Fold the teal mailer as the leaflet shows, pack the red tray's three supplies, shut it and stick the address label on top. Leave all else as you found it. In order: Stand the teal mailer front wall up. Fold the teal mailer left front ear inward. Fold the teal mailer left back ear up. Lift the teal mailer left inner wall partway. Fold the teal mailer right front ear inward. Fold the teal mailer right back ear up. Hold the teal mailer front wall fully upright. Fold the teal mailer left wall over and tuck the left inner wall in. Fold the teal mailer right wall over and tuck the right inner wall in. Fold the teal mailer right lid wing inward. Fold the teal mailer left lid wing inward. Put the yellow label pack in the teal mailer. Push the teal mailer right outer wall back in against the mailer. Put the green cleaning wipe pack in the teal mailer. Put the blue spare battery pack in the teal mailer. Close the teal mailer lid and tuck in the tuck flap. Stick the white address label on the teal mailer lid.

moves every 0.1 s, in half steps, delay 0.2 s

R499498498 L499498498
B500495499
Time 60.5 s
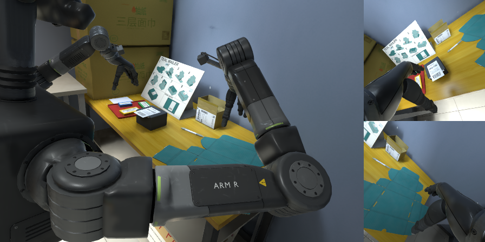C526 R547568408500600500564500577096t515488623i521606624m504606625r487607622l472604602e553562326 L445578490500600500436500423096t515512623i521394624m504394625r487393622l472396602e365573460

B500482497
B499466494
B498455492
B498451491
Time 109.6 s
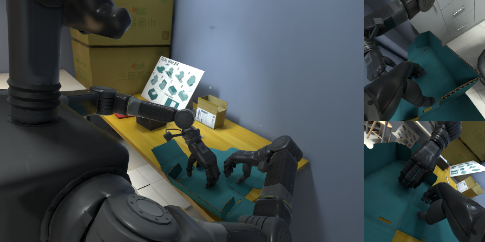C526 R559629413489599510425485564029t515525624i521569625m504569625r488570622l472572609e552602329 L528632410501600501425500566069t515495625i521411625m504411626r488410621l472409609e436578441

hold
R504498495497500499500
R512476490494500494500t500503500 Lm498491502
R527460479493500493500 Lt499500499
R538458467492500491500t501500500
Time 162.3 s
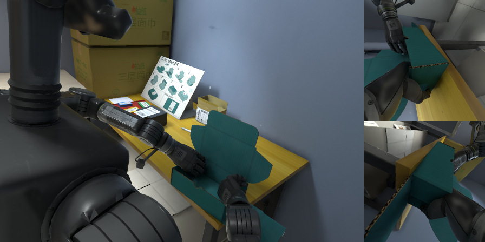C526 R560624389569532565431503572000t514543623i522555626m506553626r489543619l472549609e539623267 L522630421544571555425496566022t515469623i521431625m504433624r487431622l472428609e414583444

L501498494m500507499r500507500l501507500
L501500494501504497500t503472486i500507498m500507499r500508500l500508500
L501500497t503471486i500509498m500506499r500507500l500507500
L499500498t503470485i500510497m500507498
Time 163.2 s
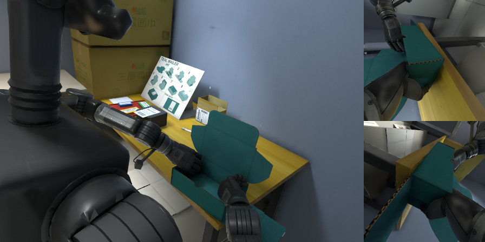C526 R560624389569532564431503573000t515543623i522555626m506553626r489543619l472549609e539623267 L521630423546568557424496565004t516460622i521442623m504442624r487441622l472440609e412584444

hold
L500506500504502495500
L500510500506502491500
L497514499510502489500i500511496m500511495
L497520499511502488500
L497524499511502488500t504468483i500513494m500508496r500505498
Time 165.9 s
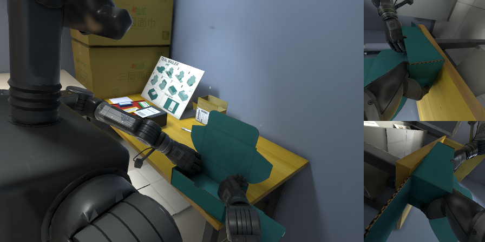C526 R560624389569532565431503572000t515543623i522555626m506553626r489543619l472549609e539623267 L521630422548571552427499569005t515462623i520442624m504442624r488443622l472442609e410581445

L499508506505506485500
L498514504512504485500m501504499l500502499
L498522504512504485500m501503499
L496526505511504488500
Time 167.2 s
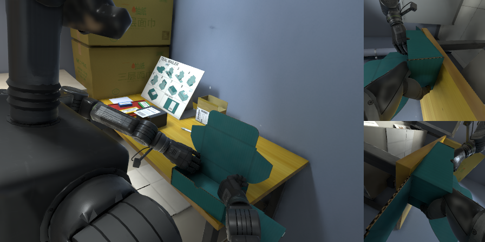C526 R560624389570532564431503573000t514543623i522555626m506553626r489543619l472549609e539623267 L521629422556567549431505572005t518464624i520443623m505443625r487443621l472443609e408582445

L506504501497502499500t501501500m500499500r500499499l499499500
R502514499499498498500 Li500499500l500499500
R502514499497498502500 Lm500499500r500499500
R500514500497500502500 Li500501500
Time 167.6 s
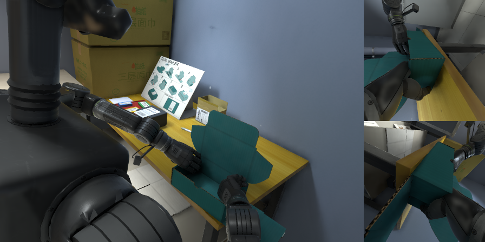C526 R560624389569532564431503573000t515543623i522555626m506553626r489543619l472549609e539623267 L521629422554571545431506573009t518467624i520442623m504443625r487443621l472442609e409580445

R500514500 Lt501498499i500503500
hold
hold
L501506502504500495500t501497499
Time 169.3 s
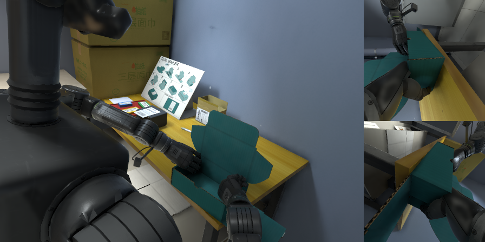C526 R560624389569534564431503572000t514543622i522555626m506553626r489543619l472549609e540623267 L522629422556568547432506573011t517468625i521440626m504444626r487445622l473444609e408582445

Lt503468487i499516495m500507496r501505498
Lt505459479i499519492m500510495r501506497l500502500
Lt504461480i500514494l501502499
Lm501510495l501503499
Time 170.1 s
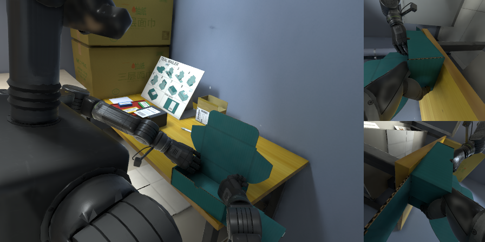C526 R560624389569534564431503572000t514543622i522555626m506553626r489543619l472549609e540623267 L522629422556568547432506573003t516465624i523447623m505447625r487447622l473446609e408582445

L497516502506500491500
L495518503508502490500
L495522503510502489500
L495524503511502488500
hold
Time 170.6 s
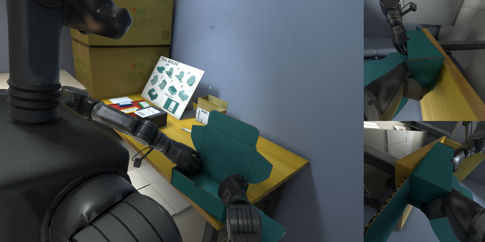C526 R560624389569534564431503572000t514543622i522555626m506553626r489543619l472549609e540623267 L522629422557566548432505573003t517465624i523447623m505447625r487446622l473446609e407583444

hold
hold
Rt506527486i498481491m499489494r499501501 L495516503502502496500t502467485i497510495m500508496r501504498l500501500
Rt505520491i498485494m498492496r499502501 L496508505496502500500t501474489i497507497m499506497r500503499
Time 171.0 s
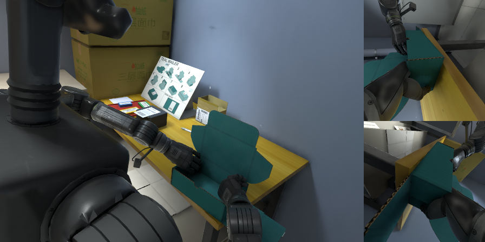C526 R560624389569534564431503572000t514543622i522555626m506553626r489543619l472549609e540623267 L522629422557566549432505573003t517465624i523447624m505447625r487446622l473446609e408583444

R501512502495500503500t505516493i500487495m499493496r499503501 L498502504494502501500t501479492i498505498m499505498r500503499
R503510501492500505500t504512495i501489496m499494497r499504502 L499498503496502500500t501483494i499504499m500504498r500502499
Rt504510496i500490496 L501498502497500499500t501485495i500503499r501503499
Rt504509497i499491497m500495498 Lt501487496m501504498
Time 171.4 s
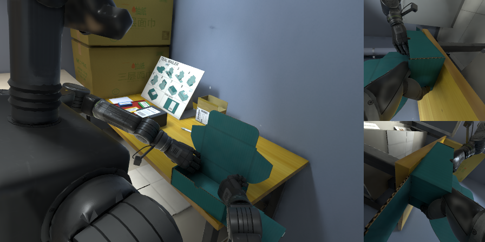C526 R560624389569535564431504572000t514542623i521555626m504554626r488543619l472549609e540623268 L521629422554570546432505573004t515465624i521446624m504446625r487446622l472445609e409580445

R500512500t504508498i500492497 L501500502499500498500t501488497i500502499m500503499r501502499
R500512500497500502500t503507498r499505503 Lr500502499l499501500
Ri500493498m501496498 Lt500489497
Rt503507498 Li500501500r500501499
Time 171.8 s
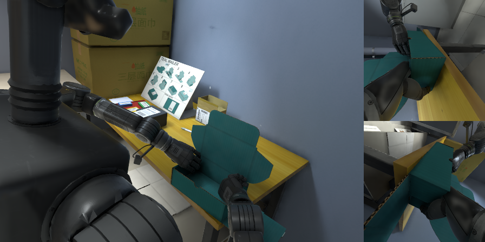C526 R560624389568537563431504572000t514541623i521555626m504554626r488543619l472549609e541622268 L522629422554571545432506573005t516466625i521445624m504446625r488446622l473445609e409579445

Ll500502499
Rm500496498 Lt500490497
Ri499494497r499506503 Lr500501500
hold
Rt502507498 Ll500501500
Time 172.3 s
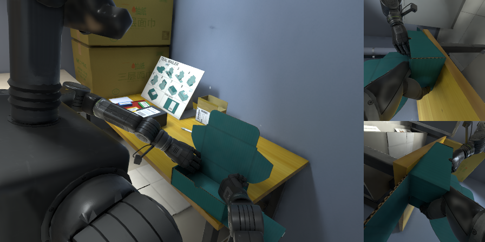C526 R560624389568537563431504572000t514541623i521555626m504554626r488543619l472549609e541622268 L522629422554571545432506573006t516466625i521445625m504445625r487445621l472445609e409579445

Ri500494498 Lt500493498m500502499
L498500501t500498500i500501500m500501500r500501500
L497500499t500501500i500499500m500499500r500499500l500500499
Lt500501500i500498500m500499500r500498500l500498500
L501500497t500502500i500498500m500498500r500498500l500498500
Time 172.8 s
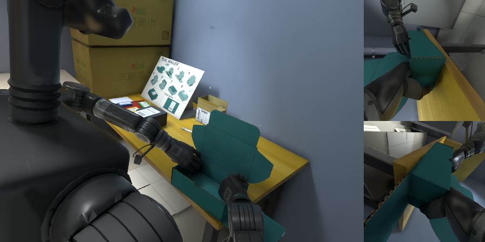C526 R560624389568537563431504572000t514541623i521555626m504554626r488543620l472549609e541622268 L522629422555571545432506573007t515467625i521445625m504445626r487445622l472445610e409579445

L502500496t500502500i500497500m500498500r500497500l500497500
L502500496t500505499i500494500m500493499r500493500l500494500
L502500499t500504499i500492500m500491499r500492500l499491500
Rt501506498 Li500493500l500492500
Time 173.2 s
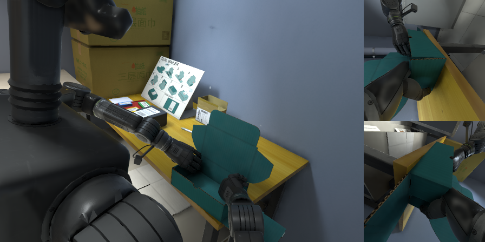C526 R560624389568537563431504572000t514541623i521555626m504554626r488543620l472549609e541622268 L522629422555571545432506573013t515469625i521441625m504442626r487442622l472442609e409579445

Lt500499500i500495500m500498500
hold
hold
Li500501500
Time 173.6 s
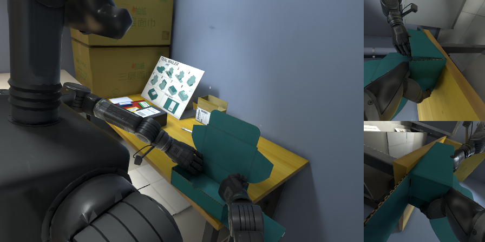C526 R560624389568537563431504572000t514541623i521555626m504554626r488543620l472549609e541622268 L522629422555571545432506573025t515472624i521431625m504434625r487434622l472433609e409579445

Lt500496499i499500500r500503500l500503500
L498500501t500493499i500502500
Lt500494499
Li500503500m500502500
hold
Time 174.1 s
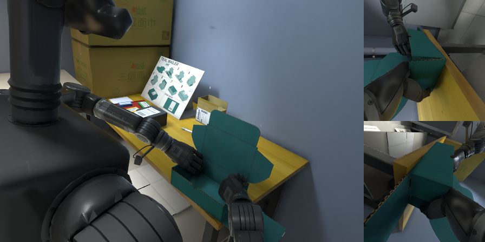C526 R560624389568537563431504572000t514541623i521555626m504554626r488543620l472549609e541622268 L522629422554571545432506573022t515470624i521431625m504434625r487437622l472435609e409579445

Lt501495499i500503499m500503499r500501500l500501500
Lt501496499
L500500500t501492498i500503499
L498500501502500499500t501487496i500505499m501503499
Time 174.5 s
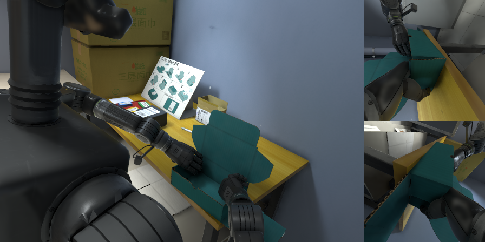C526 R560624389568537563431504572000t514541623i521555626m504554626r488543620l472549609e541622268 L522629422554571545432506573019t515469624i521433625m504436625r487438622l472436609e409579445

Rt500507497 L495502503t502484495i500506499m501504499
L495502503502502496500t502484495i500506499
L494502501502502496500t502484495i500505499m500504499
L494504501
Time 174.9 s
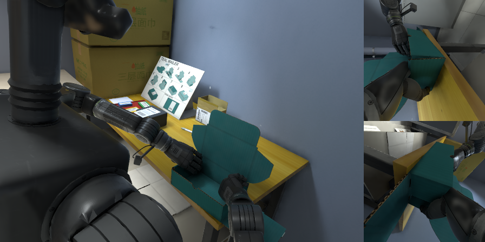C526 R560624389568537563431504572000t514541623i521555626m504554626r488543620l472549609e541622268 L521629422554570545432506573012t515465623i521437624m504438624r487438622l473436609e408580445

Lt502484494i499505499m500505499r500502500l500502500
Lt502484494r500503500l500503500
L497508499504502495500t502483494
L497512499508502490500i500503499m500504499r500502500l500502500
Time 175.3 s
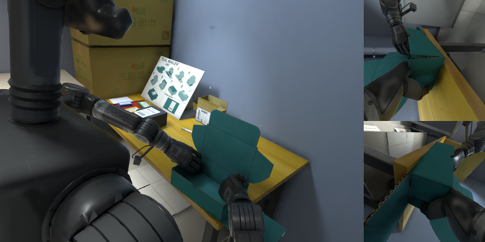C526 R560624389568537563431504572000t514541623i521555626m504554626r488543620l472549609e541622268 L521629423554570546431506573008t515463623i521440624m504441624r487439622l473437609e408580445

L494516499511504488500t502483494
L494522499513504487500
L494524499511504488500i500503499m500502499
hold
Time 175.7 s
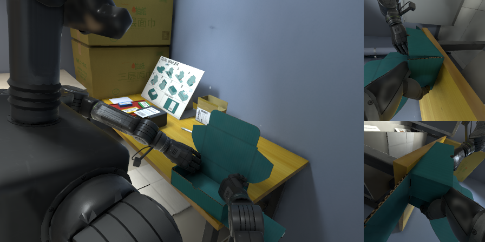C526 R560624389568537563431504572000t514541623i521555626m504554626r488543620l472549609e541622268 L521629423556567548431505572006t516463624i520442623m504442624r487441622l473440609e407582444

hold
hold
L496518500502504496500t500491497i500501500m500501500
L496512500497504502500t501500500i500499500m500500501
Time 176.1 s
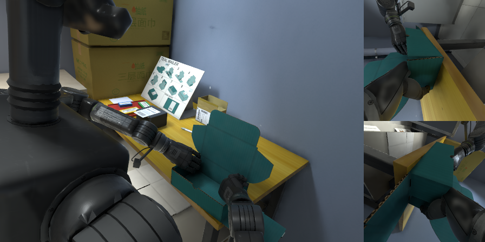C526 R560624389568537563431504572000t514541623i521555626m504554626r488543620l472549609e541622268 L521629423556566550431505572006t517463624i521443623m504443624r487442622l473440609e407584444

L499506498496502505500t501501500m500499500r500499500l500499500
L502500496497498507500t502502500i500498500m500498499r500498500l500498500
L502486492496496512500t501502500i500498500m500497499r500497500l500497500
L500468486493494519500t501502500i500497500m500497500r500496500l500496500
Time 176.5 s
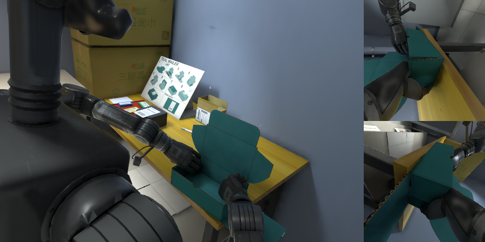C526 R560624389568537563431504572000t514541623i521555626m504554626r488543619l472549609e541622268 L521630422552572546430504572009t516465624i521442623m504442625r487441622l473439609e409580445

L497452483486496523500t500510500i500490501m500491501r500490500l500489500e530434510
L494444483481498522500t499513500i500488502m500489501r500490500e521428508
L494448490477502517500t499512499r500492500l500492500
L493460493478504509500t499504500i500497501
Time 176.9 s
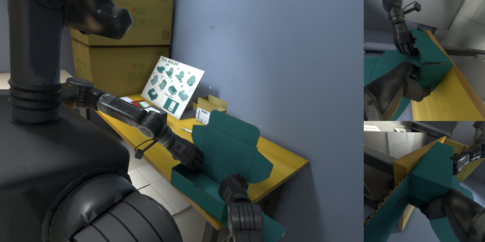C526 R560624389568537563431504572000t514541623i521555626m504554626r488543619l472549609e541622268 L520623419540581542428500569024t516473624i521434624m504435625r487433622l473431609e414569447

L494468494478506507500t499499500
L495468496478506507500
L494472499477504505500
L493478497477504505500t500499500i500499500
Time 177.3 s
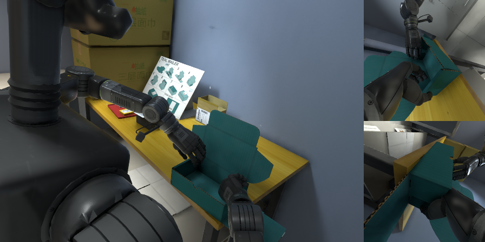C526 R560624389568537563431504572000t514541623i521555626m504554626r488543619l472549609e541622268 L519617417535589529429505571037t515480624i521429625m504428625r487428622l473426609e414564447

L493482497477504505500
L496482493478504507500
L511484479486500518500
L526484462491498531500
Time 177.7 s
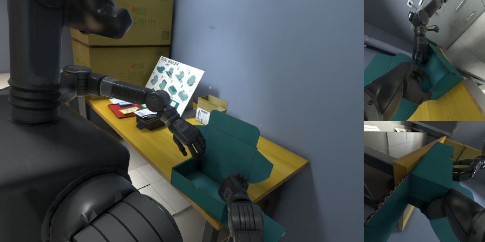C526 R560624389568537563431504572000t514541623i521555626m504554626r488543619l472549609e541622268 L518612416533593514431513571035t515478624i521428625m504428625r487428622l473426609e412564447

L534484453495498536500e593458486
L535488454495496536500e592460480
L529498460497496533500
L522514467497498525500
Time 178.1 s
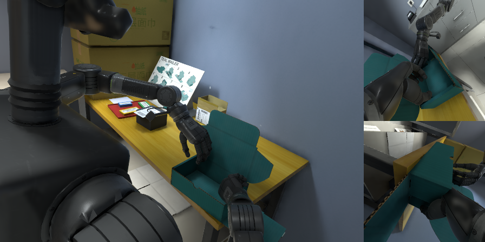C526 R560624389568537563431504572000t514541623i521555626m504554626r489543619l472549609e541622268 L521609409515599506429507570035t515478624i521428625m504428625r487428622l473426609e424560446

L510540482498498515500
L503562493
L500574500500500500500
L500576500e503536498
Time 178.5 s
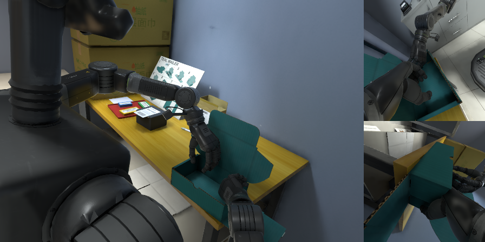C526 R560624389568537563431504572000t514541623i521555626m504554626r488543619l472549609e541622268 L525612402496600504428495569035t515478624i521428625m504428625r487428622l473426609e438557442

L498568501e503530498
L498556501e501526497
L497546499
L500532500
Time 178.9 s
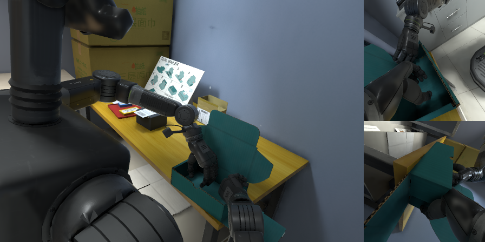C526 R560624389568537563431504572000t514541623i521555626m504554626r488543619l472549609e541622268 L525627402496600504428494569035t515478624i521428625m504428625r487428622l473426609e439565441

L497522502
hold
Li501497501m500498501
Li501496501
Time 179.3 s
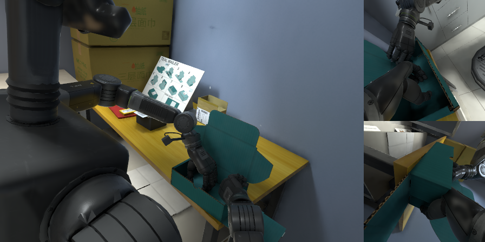C526 R560624389568537563431504572000t514541623i521555626m504554626r488543620l472549609e541622268 L526632402497600503428496569033t515478624i521431624m504429625r487428622l473426609e439568441

Li501496502
Rt500503499i500497499m500498499r499503501 Li500495502m499497501
Rt500499500i500499500m500499500r500500499
Ri500501500m500501500r500501500l500501500 Li500494502m499497501
Rt500499500i500502500m500502500r500502501l500502500
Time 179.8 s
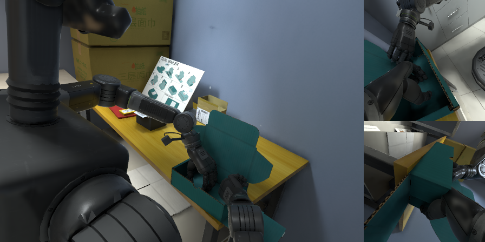C526 R560624389568537563431504572000t514541623i521556626m504554626r488543619l472549609e541622268 L526632402498600502428497569034t515478624i521431625m504429625r487428622l473426609e439568441

Rt500498500i500503500m500503500r500504501l500503500 Li501493501
Rt500497500i500503500m500503500r499505501l500504500 Li501493501m500498501
Rt501491501i500508500m500510500r499513502l500510500
Rt501485501i500512499m500513499r499529503l500519500 Li500492502
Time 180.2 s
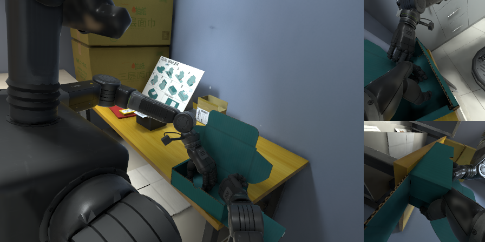C526 R560624389568537563431504572005t513538623i521559626m504557626r488544618l472553609e541622268 L526632402498600502428497569034t515478624i521430625m504428625r487428622l473426609e439568441

Rt501481501i500515499m500513499r500540502l500518500 Lm500498502
Rt501487500i499514499m500511499r501535503l500516500 Li500491502
Ri499507500m500507500r501514500l500510500
Rt500498500i500501500r500497501
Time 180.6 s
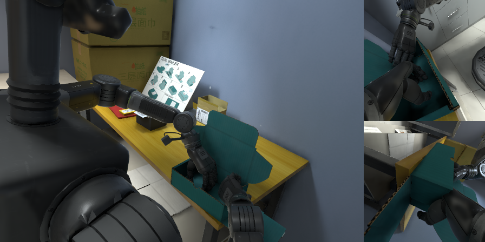C526 R560625389568538563431504572035t515521624i521573625m504571625r488577621l472571610e541622268 L526632402498600502428497569034t515478624i521430625m504428625r487428622l473426609e439568441

Rr499494501 Li500490501
Rr499495501
hold
Rr500499500
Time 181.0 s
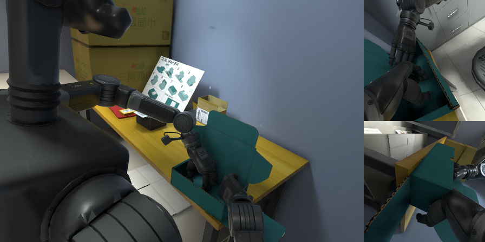C526 R560625389567539563431504572044t515517624i521577625m504576625r488578621l472579610e542622268 L526632402498600502428497569035t515478624i521430625m504428625r487428622l473426609e439568441

R495484496 Li500489501
R487450487e503498498
R483426480501500502500e514490500 Li500489502
R485428476497498507500e527478502 Li500489502
R497444476491498515500e538464500 Li500488502m500499501
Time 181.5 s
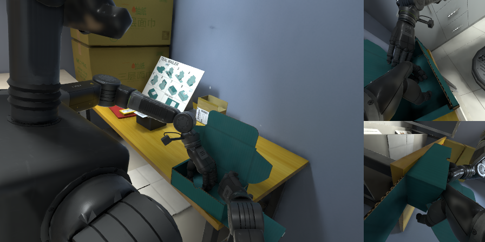C526 R559621388568539563431504572044t515517624i521576625m504576625r488577621l472579610e542621268 L526632402498600502428497569035t515478624i521429625m504428625r487428622l473426609e439568441

R508466476484496524500e543454497
R517482475480496532500e543450494
R519490474478496533500e539452494
R522490475478494533500e533456496
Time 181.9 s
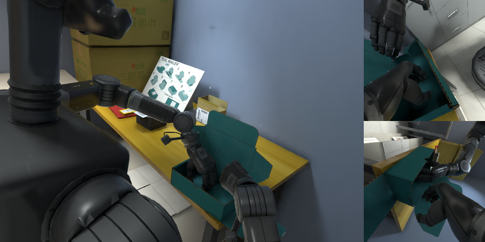C526 R558610382560552561429501570044t515517624i521576625m504576625r488577621l472579610e551612267 L526632402498600502428497569035t515478624i521429626m504427626r487428622l473426609e438568441

R522488475479494534500e528462499
R520488476479496534500 Li500488501
R519488474478496533500 Lm500500501
R519488474478494533500 Li499487501
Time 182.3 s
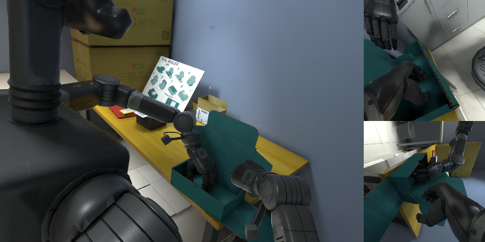C526 R561609377546571554427495568044t515517624i521576625m504576625r488577621l472579610e556606267 L526632402498600502428497569035t515478624i521429626m504427626r487428622l473426609e438568441

R520488476479494534500
R520490476479496534500
R520490476478496533500 Lm501500501
R520492476480494532500
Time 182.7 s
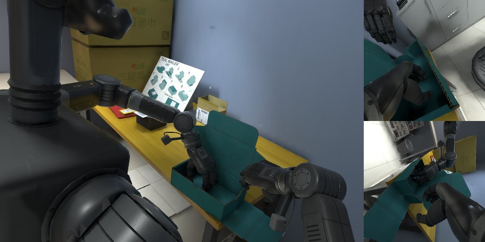C526 R564607371525587543426488567044t515517624i521576625m504576625r488577621l472579610e560600269 L526632402498600502428497569035t515478624i521429625m504427625r487428622l473426609e438568441

R521492477480494532500 Li500486501
R521496477478494533500 Lm500501500
R519500478478496533500
R518512477487496532500
